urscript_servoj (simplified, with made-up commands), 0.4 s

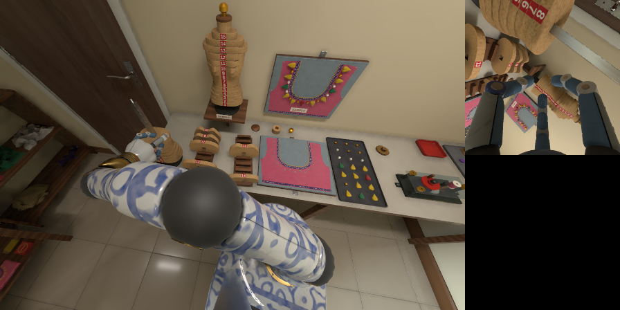R joints -95 36 -3 88 -69 68 113, 255 554 281, 88 16 -46, 43 16 89, 34, tips 0 -25 146, 21 13 146, -21 12 146. Torso joints 493. Base. Camera 5 174 743, 50 18 -84, 33 -94 0
servoj([-1.6612, 0.6239, -0.0607, 1.5360, -1.1979, 1.1909, 1.9775])
rq_move(195)
set_thumb([0.000, -0.025, 0.146])
set_index([0.021, 0.013, 0.146])
set_middle([-0.021, 0.012, 0.146])
set_torso([0.493])
set_base([0.000, 0.000, 0.0000])

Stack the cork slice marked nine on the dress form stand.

servoj([-1.4426, 0.4437, 0.0228, 1.5897, -0.9083, 1.0712, 1.6451])
rq_move(194)
set_thumb([0.000, -0.026, 0.146])
set_base([0.000, 0.000, -0.0001])
